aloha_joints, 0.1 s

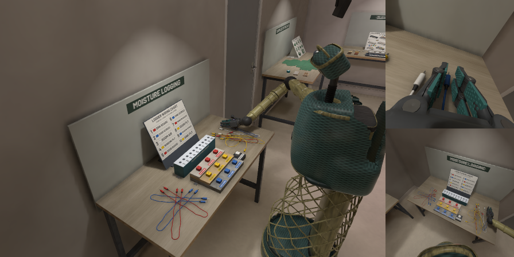R joints 86 69 58 113 -15 52 115, 781 -443 30, 92 -13 -36, -14 -99 0, 20. Torso joints 726. Base. Camera 210 1427 1166, 36 -77 -52, -92 -40 -5
[1.498, 1.204, 1.006, 1.976, -0.258, 0.911, 2.002, 0.18, 0.726, 0.000, 0.000, 0.000]

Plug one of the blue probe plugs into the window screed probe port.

[1.500, 1.205, 1.003, 1.976, -0.250, 0.907, 1.994, 0.00, 0.726, 0.000, 0.000, 0.000]
